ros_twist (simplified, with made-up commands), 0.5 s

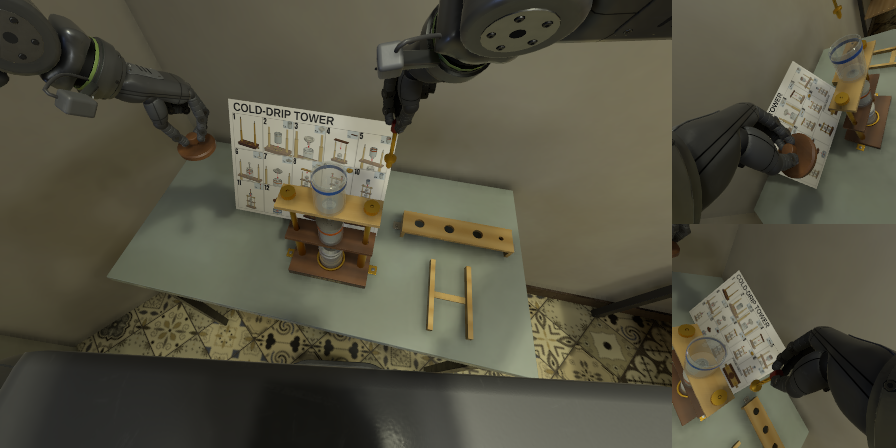R 432 -61 440, 0 0 -100, 96 27 0, 5, tips 13 30 104, 20 47 105, 5 49 105, -9 35 47, -18 35 43. L 452 249 382, 0 0 -100, -71 70 1, 10, tips 13 -27 105, 20 -49 106, 6 -51 105, -9 -36 47, -19 -35 43. Base. Head 3 59. Camera 121 5 679, 52 3 -85, 5 -100 0

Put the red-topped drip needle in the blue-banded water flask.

right_twist: {linear: {x: -0.024, y: 0.152, z: -0.022}, angular: {x: 0.00, y: 0.00, z: 0.00}}
right_gripper: {position: 0.000}
right_thumb: {thumb_x: 0.000, thumb_y: 0.000, thumb_z: 0.000}
right_index: {index_x: 0.000, index_y: 0.000, index_z: 0.000}
right_middle: {middle_x: 0.000, middle_y: 0.000, middle_z: 0.000}
right_ring: {ring_x: 0.000, ring_y: 0.000, ring_z: 0.000}
right_little: {little_x: 0.000, little_y: 0.000, little_z: 0.000}
left_twist: {linear: {x: 0.000, y: 0.002, z: 0.000}, angular: {x: 0.00, y: 0.00, z: 0.00}}
left_gripper: {position: 0.000}
left_thumb: {thumb_x: -0.002, thumb_y: 0.005, thumb_z: 0.000}
left_index: {index_x: 0.001, index_y: -0.003, index_z: 0.000}
left_middle: {middle_x: -0.001, middle_y: -0.002, middle_z: 0.000}
left_ring: {ring_x: 0.000, ring_y: 0.000, ring_z: 0.000}
left_little: {little_x: 0.000, little_y: 0.000, little_z: 0.000}
cmd_vel: {linear: {x: 0.000, y: 0.000}, angular: {z: 0.000}}
head: {pan: 0.00, tilt: 0.00}
